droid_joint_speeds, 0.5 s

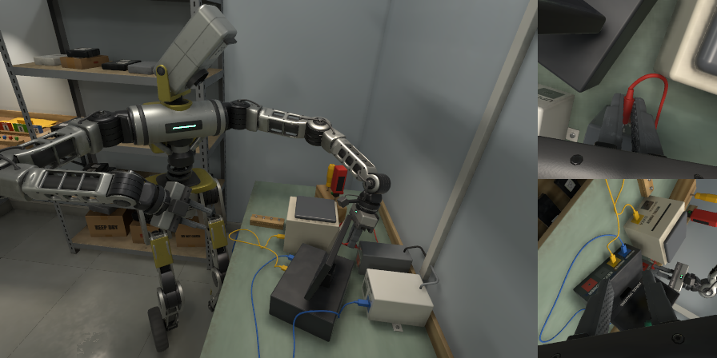R joints 84 54 -88 113 -60 47 -161, 408 -49 239, 0 79 -61, -44 55 71, 33. L joints 86 47 -104 51 -66 75 -126, 547 381 97, 1 -26 -97, -82 55 -15, 10. Torso joints 417. Base. Camera 1020 -239 697, -75 47 -47, 51 86 5

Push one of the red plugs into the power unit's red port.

[-0.01, 0.00, 0.00, 0.00, 0.00, 0.00, -0.01, 0.70, -0.12, -0.09, -0.13, 0.03, -0.11, -0.35, 0.04, 1.00, 0.003, 0.000, 0.000, 0.000]
